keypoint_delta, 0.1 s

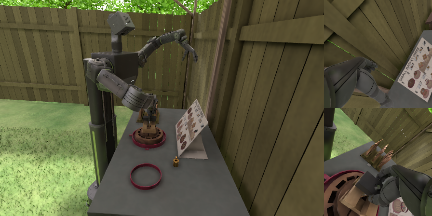R -61 541 1085, 0 100 0, 4 0 100, 34, tips 13 15 105, 21 62 105, 6 62 105, -8 35 47, -18 35 42. L 214 155 1306, 0 100 0, -92 0 38, 81, tips 13 10 103, 18 -89 104, 3 -90 105, -11 -90 102, -24 -88 86. Base. Camera 715, 2 39 92, 100 -5 0

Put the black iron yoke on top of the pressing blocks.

R500513500501499514500499485t502524494i498487497m499488496r500500500l500500500 L500500500
